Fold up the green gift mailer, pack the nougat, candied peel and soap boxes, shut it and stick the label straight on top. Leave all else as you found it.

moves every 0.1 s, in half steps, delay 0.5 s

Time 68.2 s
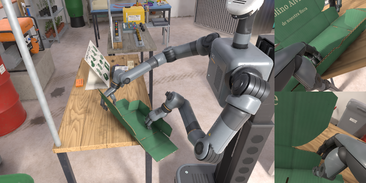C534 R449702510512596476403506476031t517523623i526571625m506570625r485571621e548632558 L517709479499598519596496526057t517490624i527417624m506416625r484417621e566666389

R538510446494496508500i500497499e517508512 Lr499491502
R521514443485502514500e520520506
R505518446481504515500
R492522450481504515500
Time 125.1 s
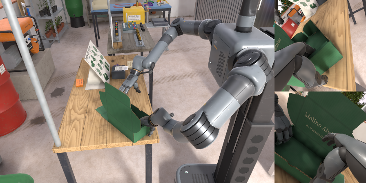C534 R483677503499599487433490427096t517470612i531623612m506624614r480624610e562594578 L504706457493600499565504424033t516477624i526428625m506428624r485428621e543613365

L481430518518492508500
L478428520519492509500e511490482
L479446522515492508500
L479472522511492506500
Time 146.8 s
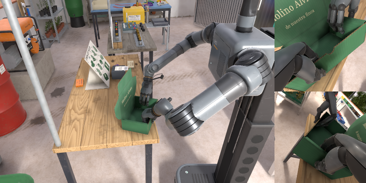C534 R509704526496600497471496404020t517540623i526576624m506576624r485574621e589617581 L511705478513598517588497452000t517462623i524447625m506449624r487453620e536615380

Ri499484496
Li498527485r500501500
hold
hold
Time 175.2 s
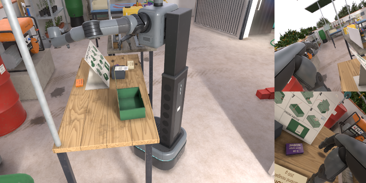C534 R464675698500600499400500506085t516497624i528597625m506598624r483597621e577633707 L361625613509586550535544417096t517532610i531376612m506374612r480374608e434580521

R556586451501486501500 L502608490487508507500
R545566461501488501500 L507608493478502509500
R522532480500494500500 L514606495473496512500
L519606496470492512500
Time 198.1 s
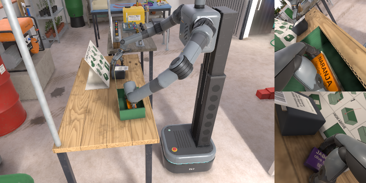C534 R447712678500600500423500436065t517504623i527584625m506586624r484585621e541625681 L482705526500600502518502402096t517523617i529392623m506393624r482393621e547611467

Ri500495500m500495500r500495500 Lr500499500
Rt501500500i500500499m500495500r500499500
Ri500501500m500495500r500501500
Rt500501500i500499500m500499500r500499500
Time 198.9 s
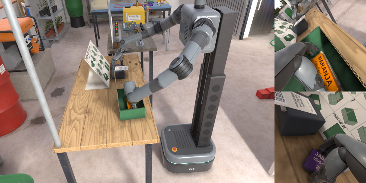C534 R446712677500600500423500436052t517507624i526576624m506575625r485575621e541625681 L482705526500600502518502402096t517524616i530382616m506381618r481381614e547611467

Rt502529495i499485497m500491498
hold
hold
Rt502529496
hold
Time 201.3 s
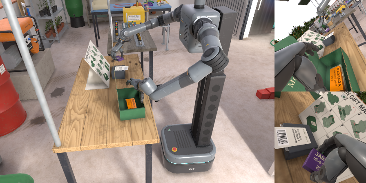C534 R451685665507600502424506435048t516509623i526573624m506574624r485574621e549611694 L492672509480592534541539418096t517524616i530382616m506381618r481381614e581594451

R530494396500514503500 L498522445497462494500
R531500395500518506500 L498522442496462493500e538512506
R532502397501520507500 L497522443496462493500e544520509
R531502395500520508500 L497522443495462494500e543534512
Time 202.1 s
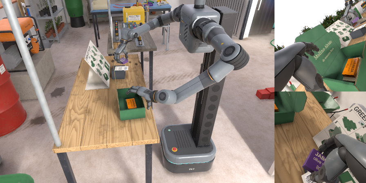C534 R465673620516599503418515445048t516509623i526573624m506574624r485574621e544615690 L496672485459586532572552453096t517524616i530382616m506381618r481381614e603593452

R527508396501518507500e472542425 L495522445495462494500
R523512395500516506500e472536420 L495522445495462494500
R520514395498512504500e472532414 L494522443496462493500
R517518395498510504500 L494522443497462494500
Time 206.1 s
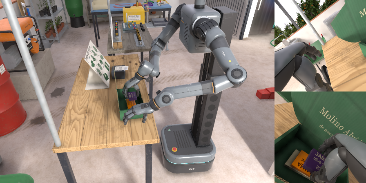C534 R482693525500600500401500484048t516509623i526573624m506574624r485574621e533638617 L488680456470595506595528516083t517502624i528404625m506399625r483399621e614625467

Lt500498500i499511500m500512500r501512500
Lt500499500i499506500m500505500r501512500
Lt500499500i500505500m500506500r500506500
Rt503529496 Lt500497500r500504500
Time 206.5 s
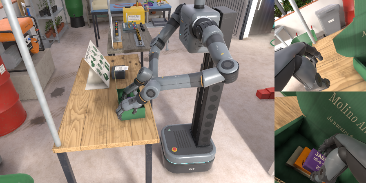C534 R480702525500600500401500484048t516509623i526573624m506574624r485574621e531636615 L479672462489596525598507517052t517485624i527418625m506415625r484413621e598610455

Rt503528496i499486497m500493498 L499500501i500504499m500502499
Rt501514499i500493499m500496499r500498500 Lt500490498i499507498m500503499
Rt499500500i500500501m500500501r500501500 Lt500499500i500499500m500501500
Rt500499500i500501500m500501500
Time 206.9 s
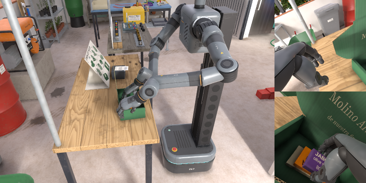C534 R480702525500600500401500484048t516509623i526573624m506574624r485574621e531636615 L479672462490596526598506517034t517478624i526429625m506427625r485429621e596609454

Rt500499500i500501500m500502500r500502500
R500502500t500499500i500502500m500503500r500503500 Lm500499500
Rt500498500i500503500m500504500r500504500
Rt500493500i501512500m500514501r499512500
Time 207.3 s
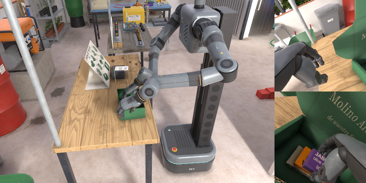C534 R481702525500600500401500484049t517508623i526574625m506574624r485574621e531636615 L479672462490596526598506517023t517472623i525435624m506431624r485430621e596609454

Rt500492500i501514500m500515500r499514500
Rt500496500r499510500
Rt500502500m500504500
hold
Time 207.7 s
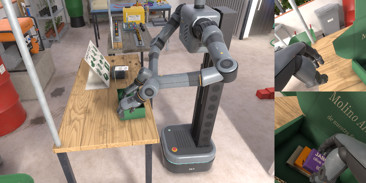C534 R481702525500600500401500484054t516506623i526576625m506576624r485577621e531636615 L479672462490596526598506517028t517475624i526430625m506431625r485430621e596609454

hold
hold
hold
R503482500
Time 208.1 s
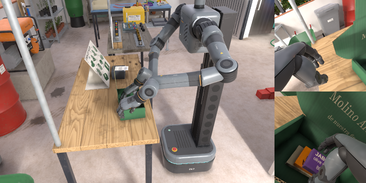C534 R481702525500600500401500484075t516499623i528590625m506591624r484591621e531636615 L479672462490596526598506517029t517475624i526430625m506430624r485430621e596609454

R506456500
R511432503
R515422505
R514440503e487490512
R506472503
hold
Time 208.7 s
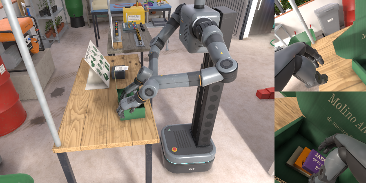C534 R481699525500600500401500484073t516502623i528590625m506591625r483591621e531636615 L479672462490596526598506517029t517475624i526430625m506430624r485430621e596609454

R499500499
Rt500501500
R498494527497500500500t500507500i500495500m500494500r501494500
R492488570493500498500t500512500i499489500m500488500r501488500
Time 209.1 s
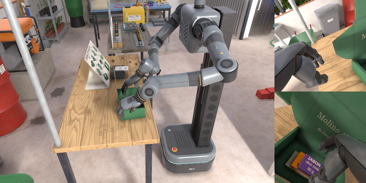C534 R483686525500600500401499484073t516502623i528590625m506591625r483591621e528634619 L479672462490596526598506517029t517475624i526430625m506430624r485430621e596609454

R487484601490500498500t500512500i499489500m500488500r501488500
R486480608490500498500t500511500i499489500m500488500r501488500e507506613
R484480607490500498500t500510500i499489500m500489500r501490500e510496611
R483480603489500497500t500509500i499494500m500494500r500495500e518492608
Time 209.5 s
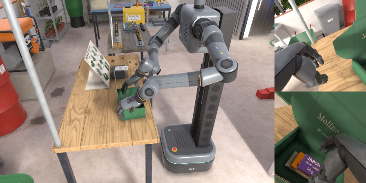C534 R483686525500600500401500484072t516502623i528590625m506591625r484590621e528634619 L479672462490596526598506517029t517475624i526430625m506430624r485430621e596609455

R479480598486500497500t500502500i500496500m500496500r500497500e526488604
R475476599485500498500t500503500i500498500e530480600
R468476598483500497500t501502499i500496499m500498499e532474593 L484498506503502497500
R460476592483500497500t501510498i499493498m500497499r500499500e529468582 L461498517507506493500
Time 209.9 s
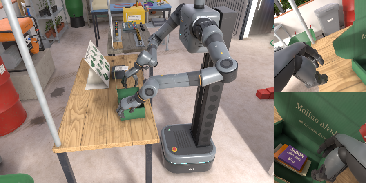C534 R481682546501600493401500484043t516517624i526576625m506575625r485575621e528636639 L479672463490596526598506517029t517475624i526430625m506430624r485430621e596609455

R443480574485502495500t500501500i500501500m500501500e515468557 L444496522510506490500
R426482552483502494500i500503501m500501501e495470530 L438498522509506489500
R416486521486500494500m500501500e475476499 L453498517506504492500
R415488491490500495500 L480498508503502497500
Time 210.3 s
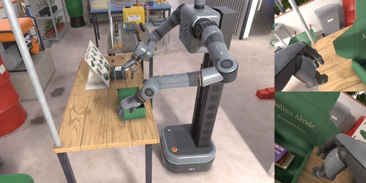C534 R476677567503598482401500484031t517522624i526570625m506570625r485571621e534634662 L478672462490596526598506517029t517475624i526430625m506430624r485430621e596609454

R440492482
R475494488
hold
hold
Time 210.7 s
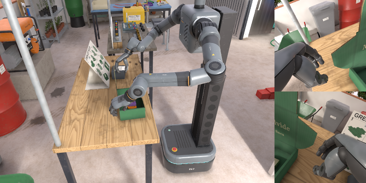C534 R462673581507595470401502485028t517525623i526569625m506570625r485570621e537627675 L467671467498594533599498513029t517475624i526430625m506430624r485430621e583612455

hold
hold
hold
L500500500
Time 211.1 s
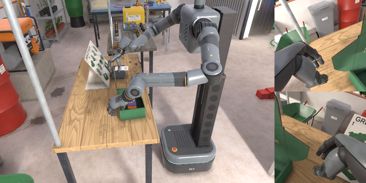C534 R452672578508594467401503484029t517524623i526570625m506569624r485570621e530625669 L466671467498594534599497512029t517475624i526430625m506430624r485430621e580613456

hold
hold
R500502497i500498499r500499500 L498500507t500499500i500501500r500502500
R503502470499498499500t500505500i499494499m500496500r500495500 L496500528501500499500t500495500i499506500m500505500r501506500
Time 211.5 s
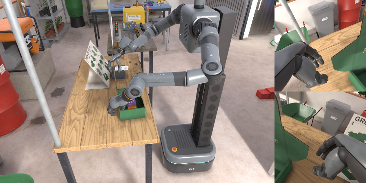C534 R452672578508594467401503484029t517524623i526570625m506569624r485570621e530625669 L466671468498594534599497512029t517475624i526430625m506430624r485430621e581613456

R505500441499494499500i500495500 L494500552
R506500427500494500500m500496500r500495500 L492500565t500495500i499506500m500505500r501506500
R506500429501494499500t500503500i500496500m500496500r500495500 L492500562t500496500i499506500m500505500r501506500
R505500455t500503500i500495500m500496500r500495500 L496500539t500496500i499506500m500505500r501506499
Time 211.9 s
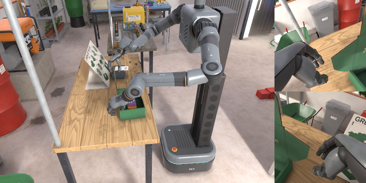C534 R452672578508594467401503485029t517524623i526570625m506569624r485570621e530625669 L466671468498594534599497512029t517475624i526430625m506430624r485431621e580613456

Rt500504500i500495500m500496500r500495500 Lt500496500i499507500m500505500r501506499
Rt500504500i500495500m500496500r500495500 L500498503t499496500i499507500m500505500r501506500
Rt500504500i500495500m500496500r500494500 Lt499495500i499507499m500505500
Rt500504500i500495500m500496500r501494500 Lt500500499m500505500r500504500
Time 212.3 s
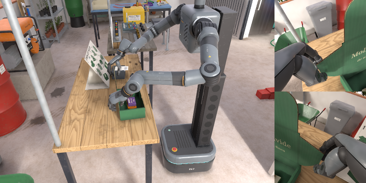C534 R453672566510594467402504481019t517529623i525564625m506565624r486564621e527627662 L465671479499594534599497512017t517470624i525437625m506436625r486438621e579615457

R500502500500502500500t500504500i500500499m500495500r500495500 L500500500500498497500t500501500m500505500
R506502500500516500500t500504500i500501499m500495500 L506500500500486497500t501494498i500503499m500501499r500504500
R513500502500530500500t500504500i500502500m500495500e512518495 L513500502500472500500t502483495i499508497m500502498r500504500
R518500502500534500500t500504499i500497500m500500499r500498499e513520491 L518498505499466501500t503475491i499513495m500504497r500504498
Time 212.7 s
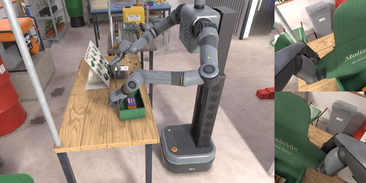C534 R454672562511594468402504480009t517534623i524558625m506560624r486558621e525627658 L464671482499594534599497512006t517466624i524446625m506442625r487445621e578617458

R518500499500536500500t501513495i499491498m500498498r500496498e513522485 L517498506500464500500t503474489i499514493m500505497r500506497
R517500498500536500500t503522490i499487495m500495496r500495498 L514498506500464500500i499515493
R514500498500536500500t503523489i499488494m500493496 L512498508500464500500
R516500496500538500500t503523490i499488495m500492497 L512498510500464500500t504475490
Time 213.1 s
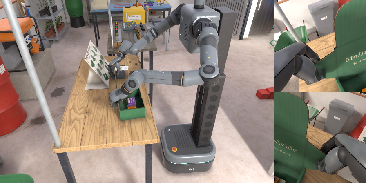C534 R454672562508594467401504488002t517537624i524557624m506554625r487553622e526628657 L465671482498594534598495519001t517465623i524449624m506447624r487449622e579617458

R517498495500538500500m500493497r500494497 L512498510500464503500
R516498494500536500500t504523490 L512498510500464503500
R516500494500536500500 L512498513500464500500
R514500492500536500500 L512498513500462500500
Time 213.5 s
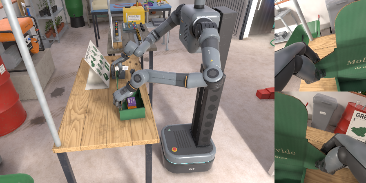C534 R457672563499594466401504514000t517540623i524554624m506554624r487553622e529633655 L468671483489594532590496544000t516463623i524450624m506447623r487448622e585622460

R513500491501536501500 L509498513500462500500
R515500489501538501500e500506453 L508498514500464500500
R513500491500536500500 L508496514500466500500
R507500493500522500500 L504496510500478500500
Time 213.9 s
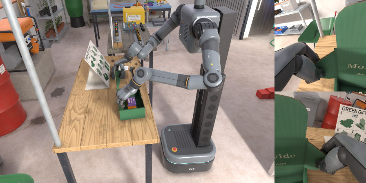C534 R461672562488594468410503543000t517540623i524554624m506554624r487552621e531638646 L471671485479594527572497569000t516462623i524449624m506447623r487448622e587631466

hold
R501500499r500496498 L501498501
L501498501
hold
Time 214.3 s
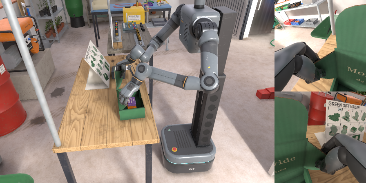C534 R463672560479594472425502566000t517540623i524554624m506554624r487552621e532640637 L472671487472594520551497586000t516462623i524449624m506447623r487448622e585637472

Rt503518493i499490496m500495498r500497499 L501498501t503481493i499512495m500503499r500505498
R509500498499498501500t501506498i500497499m500498499r500499500 L507500505501502501500t501494498i500504498m500501499r500502499
R514502495t500499500i500501500m500501500r500501500 L511500509503504503500t500501500i500499500m500499500r500499500
R519502494496496501500t500499500i500501500m500501500r500501500 L514500512501504504500t500501500i500499500m500499500
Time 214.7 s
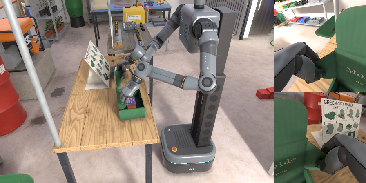C534 R463672560478594473427502568000t517540623i524554624m506554624r487552621e532640636 L473671488471594519549498587000t516462623i524449625m506447623r487448622e585638473

R520502492494494503500t500498500i500501500m500502500r500502500 L515498513503504506500t500502500i500499500m500498500r500498500e519496494
R520502489496492504500t500497500i500501500m500502500r500503500 L516500518504508504500t500503500i500500499m500498500r500498500
R522502485494490505500t500494500i500504499m500506499r499508500 L516500523505512506500t500506500i501493500m500494500r500495500
R522500480491486505500t500489500i501510499m500511500r499514500 L516500526507512507500t500510500i501486499m500488500r499486500
R524500475491486505500t500485500i501515498m500514500r498517500 L514500530507514507500t500514500i502483497m500486500r498482500
